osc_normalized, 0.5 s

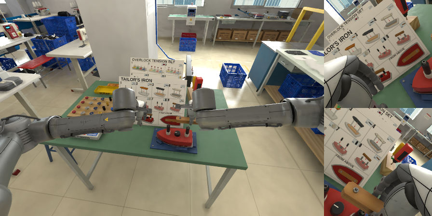R 663 -58 183, 0 0 -100, 100 0 0, 22, tips 15 29 134, 26 67 136, 7 68 135, -11 46 60. L 618 180 185, -1 0 -100, -100 0 1, 26, tips 15 -31 133, 25 -74 135, 7 -73 134, -11 -43 71. Base. Head 8 40. Camera 141 13 689, 75 11 -65, 14 -99 0

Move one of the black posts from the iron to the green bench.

[-0.001, -0.604, -0.133, 0.000, 0.000, 0.000, 0.87, 0.000, -0.006, 0.000, -0.001, 0.008, 0.003, 0.000, 0.000, 0.000, 0.000, 0.000, 0.000, 0.211, -0.634, -0.083, 0.000, 0.000, 0.000, 0.36, 0.000, 0.000, 0.000, 0.000, 0.000, 0.000, 0.000, 0.000, 0.000, 0.000, 0.000, 0.000, 0.000, 0.000, 0.000, 0.000, 0.000]
